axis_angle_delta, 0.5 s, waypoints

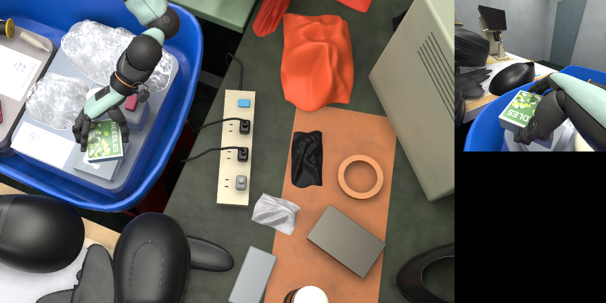R 339 146 93, 54 23 -81, 56 -82 14, 81, tips 16 1 125, 25 98 126, 5 96 125, -15 94 122, -38 94 107. Base. Camera 595 552 1380, -25 -10 -96, -38 92 1

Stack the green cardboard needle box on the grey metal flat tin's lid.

position: -1.2 5.3 3.9; rotation: 0.02 -0.02 1.00 21.9; gripper: 6.6; thumb: 0.2 1.5 0.1; index: -0.1 -0.8 0.2; middle: 0.0 -0.5 0.0; ring: 0.0 -0.1 0.0; little: -0.1 0.1 0.0
base: 0.0 0.0 0.0
